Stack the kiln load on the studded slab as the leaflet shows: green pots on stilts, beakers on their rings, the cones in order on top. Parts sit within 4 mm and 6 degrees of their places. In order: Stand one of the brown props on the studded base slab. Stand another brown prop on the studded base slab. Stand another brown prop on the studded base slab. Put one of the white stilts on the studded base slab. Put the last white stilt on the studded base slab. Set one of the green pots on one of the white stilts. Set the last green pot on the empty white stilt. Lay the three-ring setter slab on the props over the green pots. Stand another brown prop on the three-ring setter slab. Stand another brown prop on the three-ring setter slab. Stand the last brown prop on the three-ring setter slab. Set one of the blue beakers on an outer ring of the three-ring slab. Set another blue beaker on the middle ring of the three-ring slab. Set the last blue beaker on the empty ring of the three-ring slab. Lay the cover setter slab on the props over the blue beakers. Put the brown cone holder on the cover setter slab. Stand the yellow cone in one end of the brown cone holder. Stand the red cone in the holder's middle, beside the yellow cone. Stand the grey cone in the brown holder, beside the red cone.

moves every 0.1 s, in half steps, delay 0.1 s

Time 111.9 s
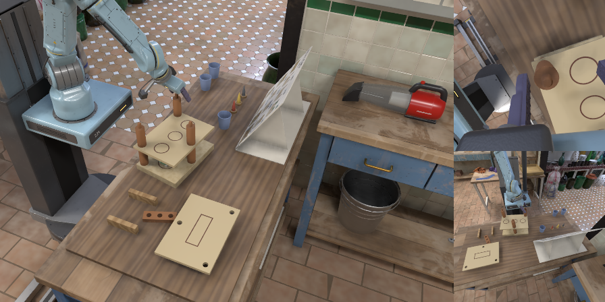C543 R462706551530589535578499437070e388606541

R521514585489498510500
R519528593489498510500e548510523
R521536597488500509500e558516517
R522538600488500509500e565520521
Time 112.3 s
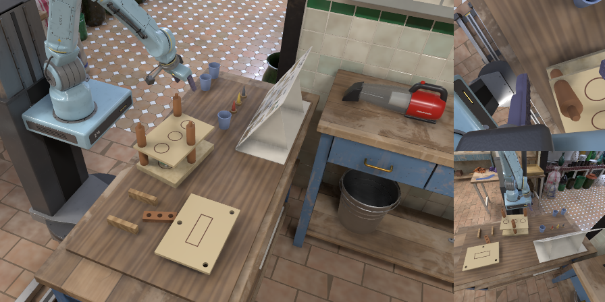C543 R466710569522593528578500438070e398607546

R522538602488500509500e571524531
R520538599488500509500e571528539
R521538597489500510500e571532549
R521538593489502510500e566532562
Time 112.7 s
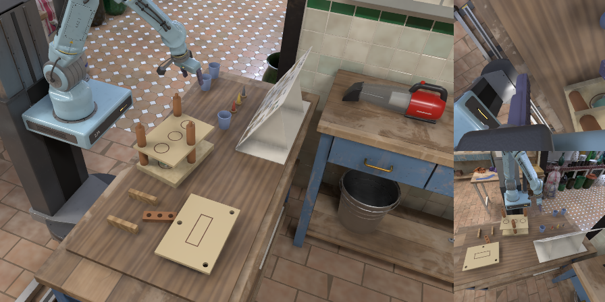C543 R471718591515597519579500438070e414614555

R519538595488502509500e561534574
R519538597488500509500
R521542597488500509500
R521544595488500509500
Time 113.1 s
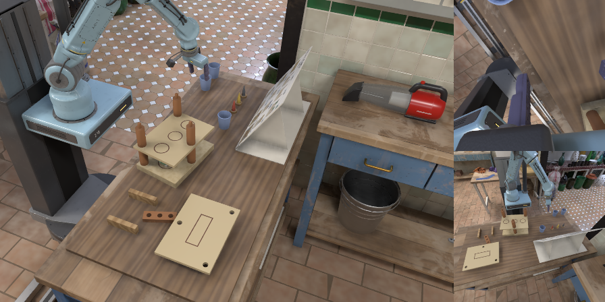C543 R475726612508599511578500438070e427623571

R520542591488500507500
R517542584488500507500
R513540567490498506500
R508532543495498505500
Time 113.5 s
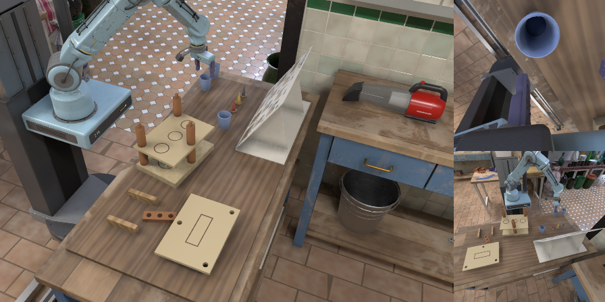C543 R480736631501600502578500438070e436634588

R504518519
hold
hold
R500500500
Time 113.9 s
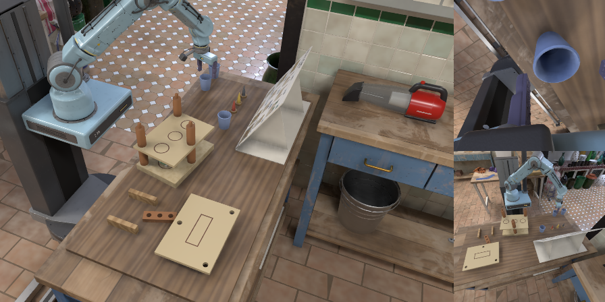C543 R480739635500600500579500438070e437637590

hold
R500512498500502500500
R501524496500502500489
R501534496
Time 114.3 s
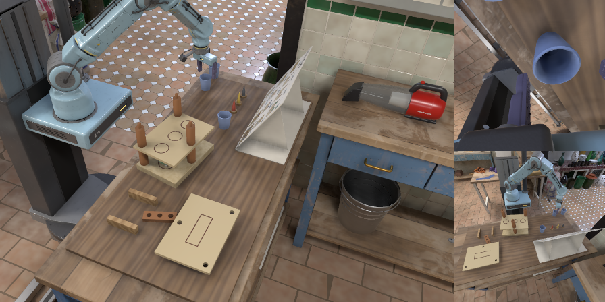C543 R481742635500600500578500438070e438638590

R501538496
R501534496
R500526498
R502512499
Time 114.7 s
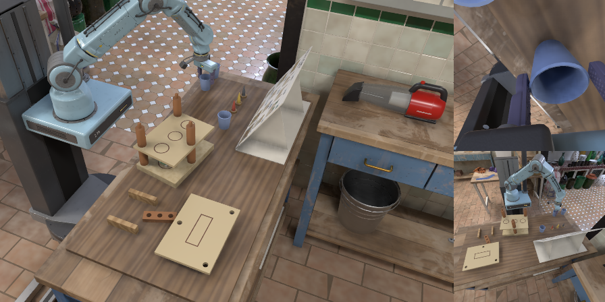C543 R481749634500600500578501438059e441642592

hold
R500500500
R498500500500502498484
R500500500
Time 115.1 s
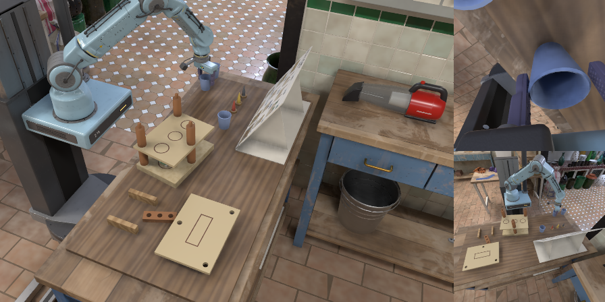C543 R481749634500600500578500437059e441642592

R500500500500500500500
hold
hold
R500500500500500500492
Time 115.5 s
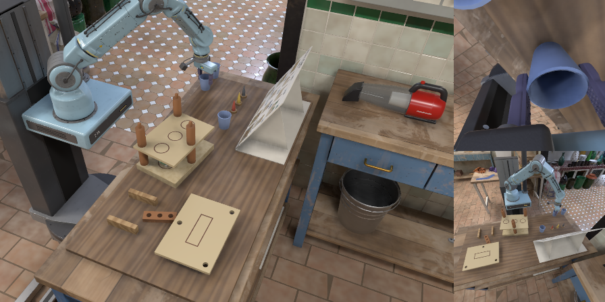C543 R481749634500600500578500437050e441642592

hold
hold
R501484496500502500500
R503466488500506500500
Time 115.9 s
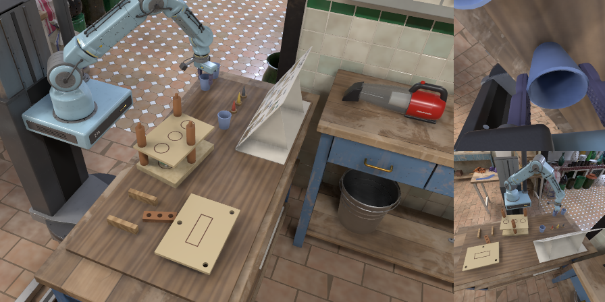C543 R481748634500600500577500437049e441641591

R506456458500512500500
R510458429500518500500
R515460411500522500500
R514462405500524500500
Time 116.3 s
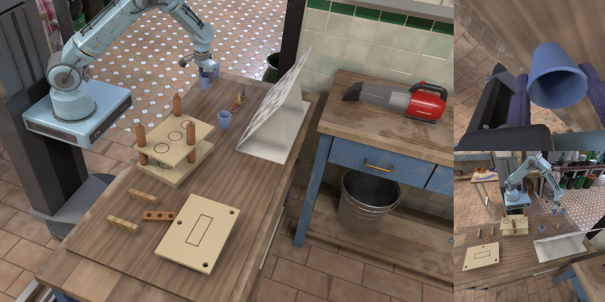C543 R483739620501600500569500427049e437634582

R512464404500524502500
R512464404498522501500
R508464403498522500500
R504462402500522500500
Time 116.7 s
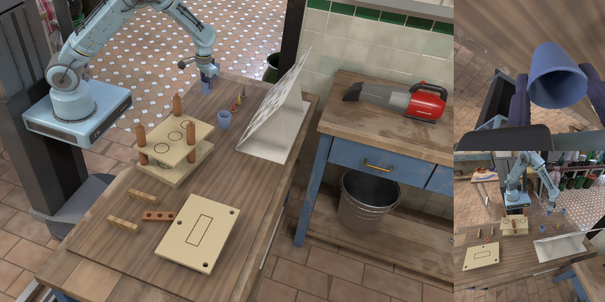C543 R485731599500600500555500416049e432627570

R500462402500524500500
R496464403500524500500
R490464401500522500500
R488462403500522500500
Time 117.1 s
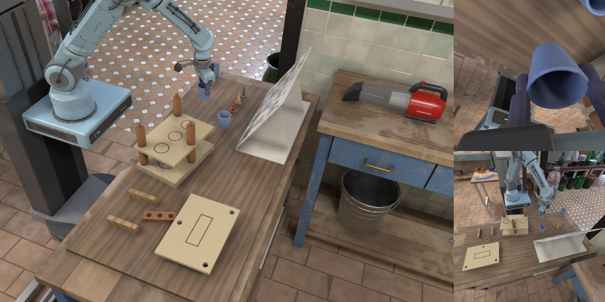C543 R484723577501600500539500408049e425620560

R483462404500524500500
R479464407500524500500
R475468404500522502500
R475474404500522502500
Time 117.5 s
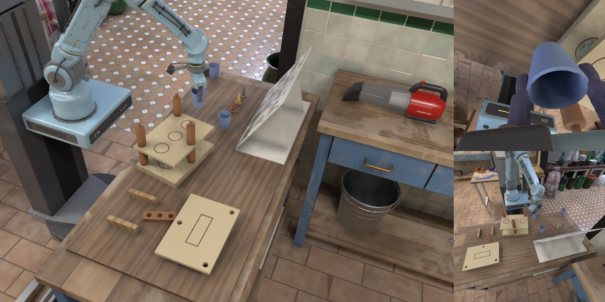C543 R480715556500600500522500403049e416615552

R476488408500522500500
R476504416498520500500
R484518445498516500500
R492528473500510500500
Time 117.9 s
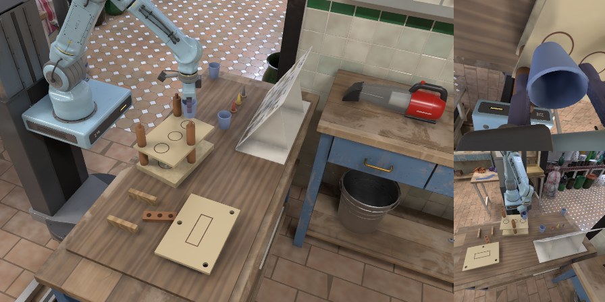C543 R475716539500600500507500400049e412614546

R498520491
hold
hold
hold
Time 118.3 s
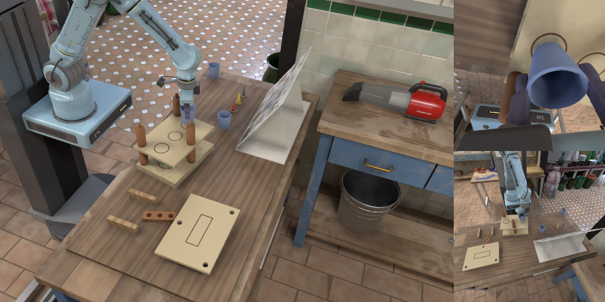C543 R475718538500600500506500400049e414615545

hold
R500510500
R499520498
R499520498
R500514500
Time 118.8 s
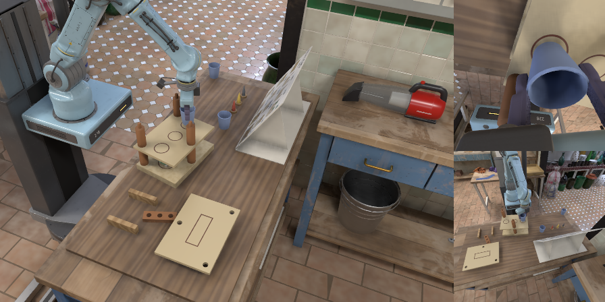C543 R475721538500600500506500400049e415616545

hold
R500502500
R500502500
hold
R500502500500500500513
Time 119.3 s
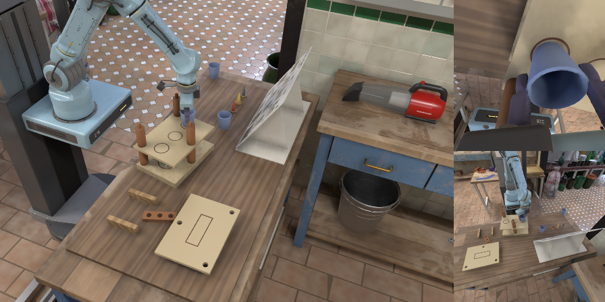C543 R475722538501600500506500400049e416616545

hold
hold
hold
hold
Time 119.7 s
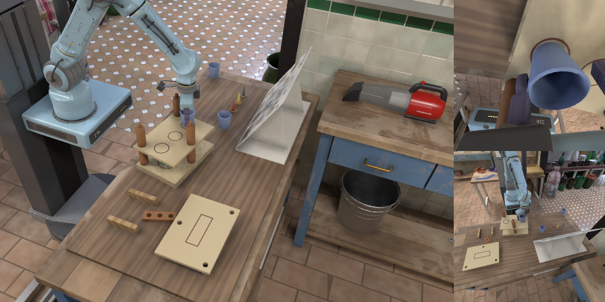C543 R475722538501600500506500400063e416616545

hold
R499486504500502500508
R503470507
R514456511500500500500
R531458515
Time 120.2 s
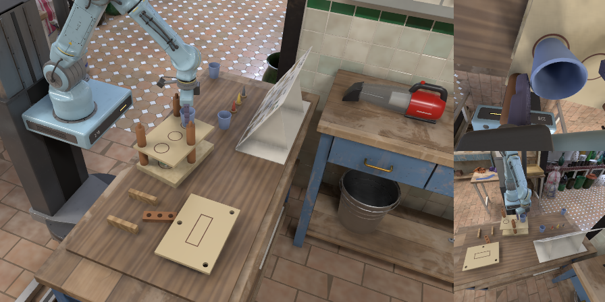C543 R476716539501600500505500400071e413615546

R560492524
R583530534
R588550547
R581552558
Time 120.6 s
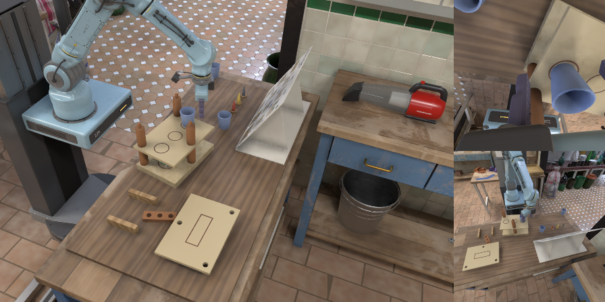C543 R491720547500600500505500400071e425622548

R568552569
R556552579
R544552584
R535552580498500500500
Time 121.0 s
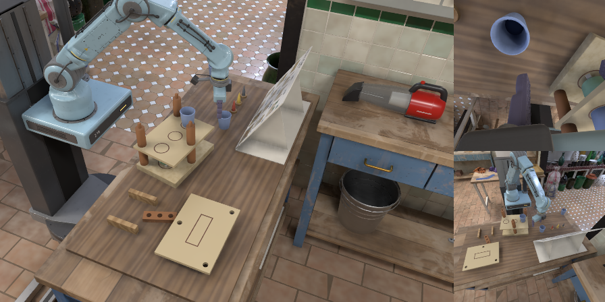C543 R504731563500600500505500400070e439633556

R524546557
R513538534
R506520512
R501506502
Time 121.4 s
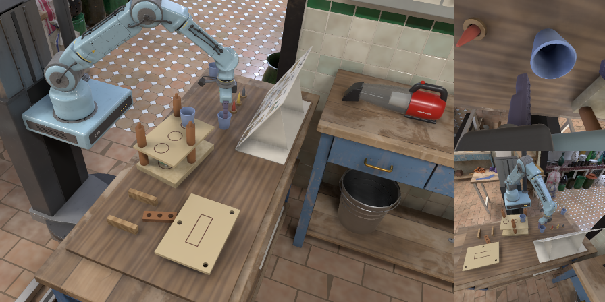C543 R508739572500600499505499400070e444640561

hold
hold
R500514500
R500530500502498499489
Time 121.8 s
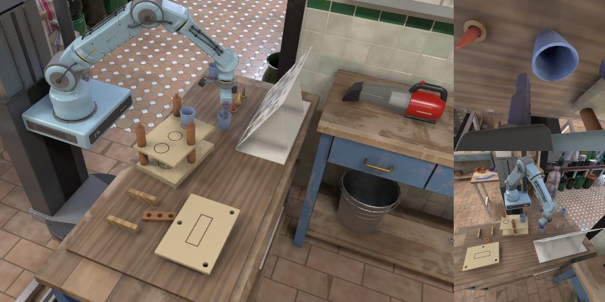C543 R508740572500600500505500400071e444640561

R499540498
R499540496
R499532498
R499524496
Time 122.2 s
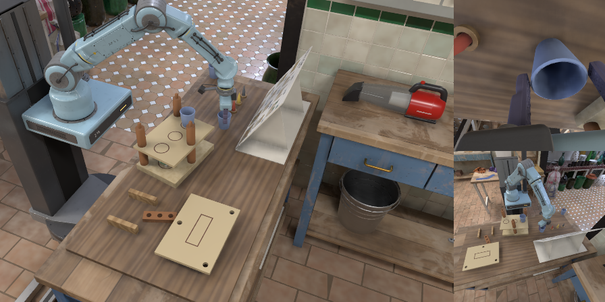C543 R508748571501600501506501400060e447644560

hold
hold
R502500500500500500484
hold
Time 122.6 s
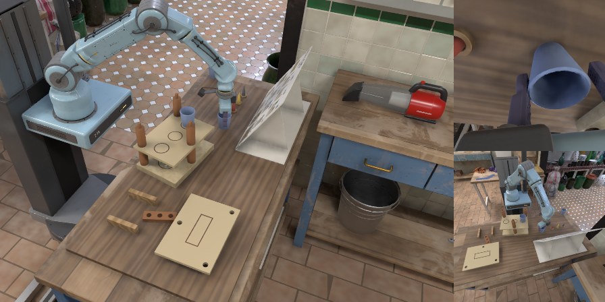C543 R508749571501600501506501400057e448645560

hold
hold
hold
R498500501500500500493
hold
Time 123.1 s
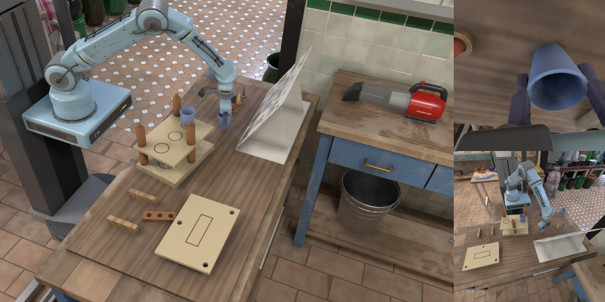C543 R508749571501600501506501400049e448645560

R500500500500500500504
hold
hold
hold
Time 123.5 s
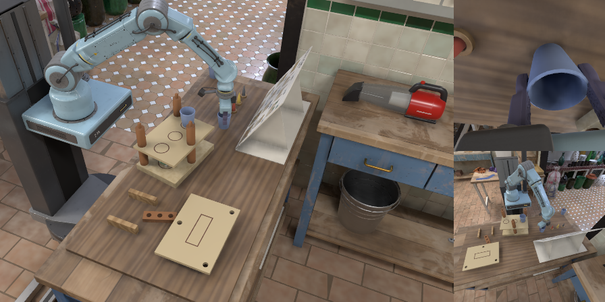C543 R508749571501600501506501400049e448645560

hold
R500480500
R500456500
R500426500
R500408500
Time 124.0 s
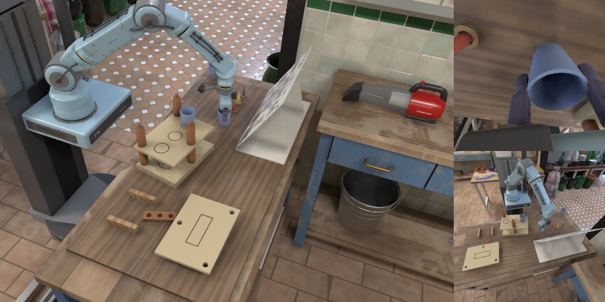C543 R508740571501600501506501400049e444640560

R499394496
R495394486
R487404466
R478414446
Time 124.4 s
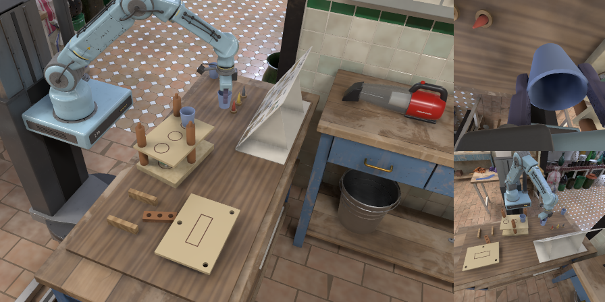C543 R506718567501600500506500400049e435629559

R470432427
R461450413
R453462409
R447466412
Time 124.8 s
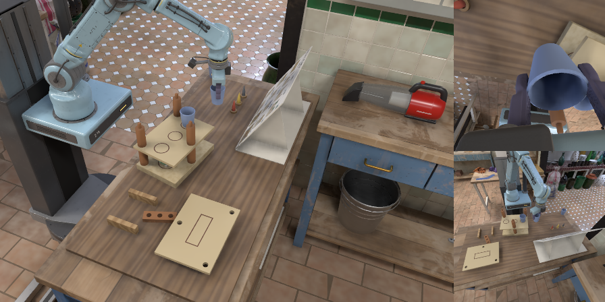C543 R498706549501600501506501400049e424621551

R439468420
R429468424
R422468430
R418476440
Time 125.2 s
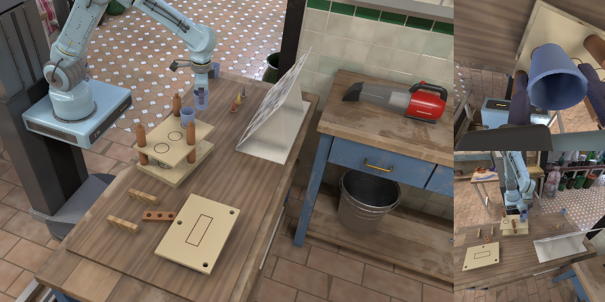C543 R482699533501600501506501400049e410613546

R420506446
R425538454
R450568468
R471582483
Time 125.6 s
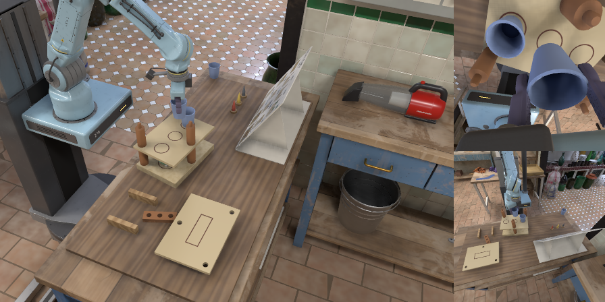C543 R467706523501600501506501400049e403610543

R487574493
R495552497
R498524500
R500506500
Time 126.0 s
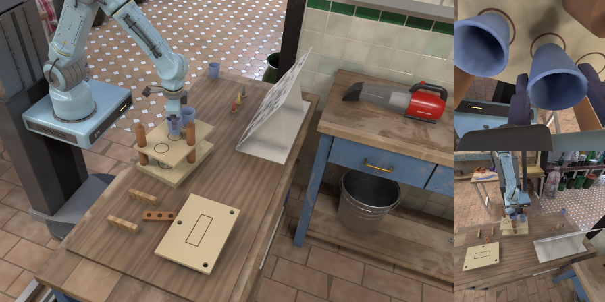C543 R465718522501600501506500400049e408613540

hold
hold
R500510500
R500520502502500500500
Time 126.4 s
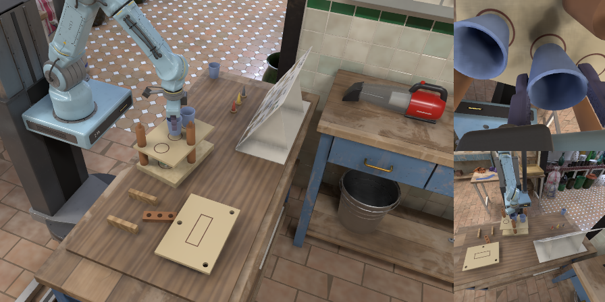C543 R465719522501600500506500400049e408613540

R500522500
R500516500
R500508500
hold
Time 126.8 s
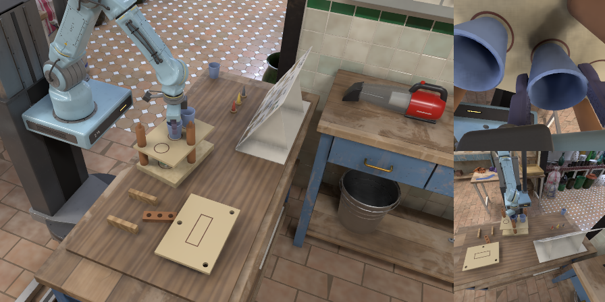C543 R465722522501600501506501400049e410615539

hold
R500502500500500500514
hold
hold
hold
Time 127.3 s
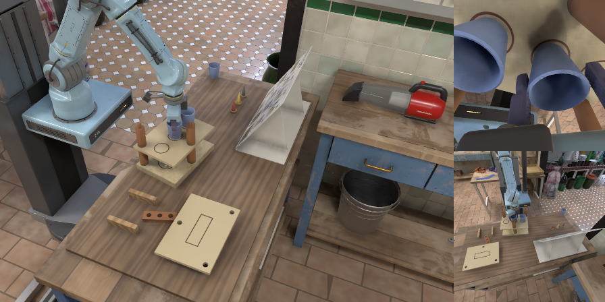C543 R465722522501600501506501400063e410615539

hold
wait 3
R499486504500500500508
R501470506
R501446506500502500500
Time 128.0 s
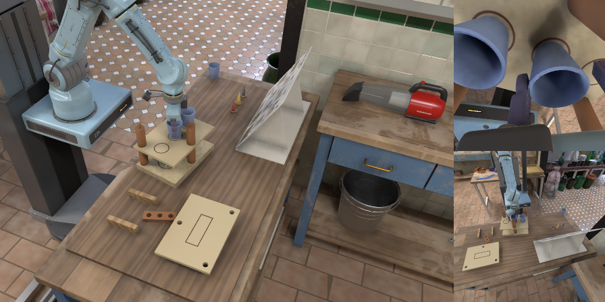C543 R465719523501600501506501400070e409614540

R502432509
R514442536500504500500
R527464570500508502500
R536490591500508502500
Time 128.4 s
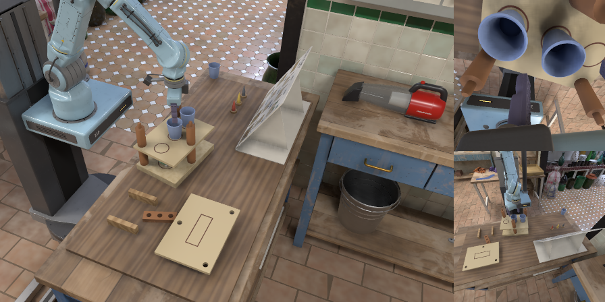C543 R468708531500600501502501400071e404610546

R537506595500508500500
R539512597500508500500e529512525
R537514597500508500500
R535516596500508500500
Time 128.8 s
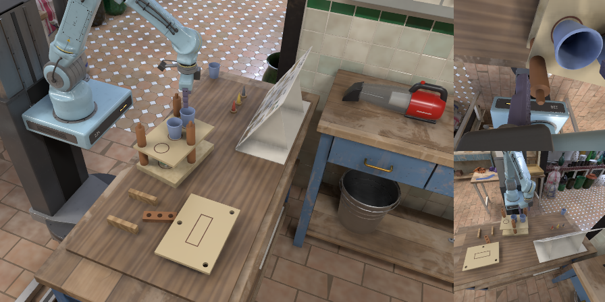C543 R476709552500600501496501400071e410612552

R537518597500506500500
R535518596500508500500
R533518598500508500500
R530518601500508500500
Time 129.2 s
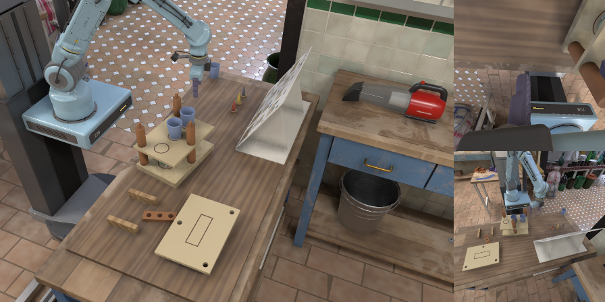C543 R484713573500600500490500401071e419617561

R528518601500508498500
R526518600500508498500
R524518600500508500500
R522518602500508500500
